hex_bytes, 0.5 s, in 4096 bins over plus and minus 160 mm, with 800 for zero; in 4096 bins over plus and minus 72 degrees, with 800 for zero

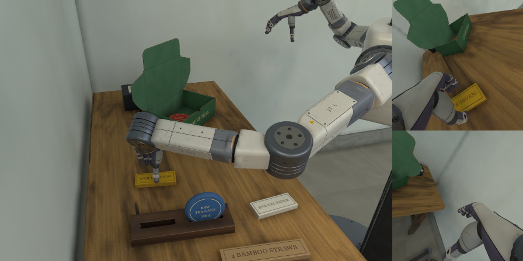R 363 329 1370, -14 99 9, -82 -17 55, 96, tips 15 -12 123, 21 106 124, 4 106 125, -13 107 122, -28 104 102. L -119 565 726, 1 100 0, 13 0 -99, 63, tips 15 -9 124, 21 -86 125, 4 -88 125, -12 -86 122, -28 -88 109. Base. Camera 607, 0 51 86, 100 0 0

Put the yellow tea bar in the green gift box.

8008008008008008000008008008008008008008008008008008008008008008007F97FE8F88017F48007E78017C88017FF84A80080184280180186A800802863802800800800
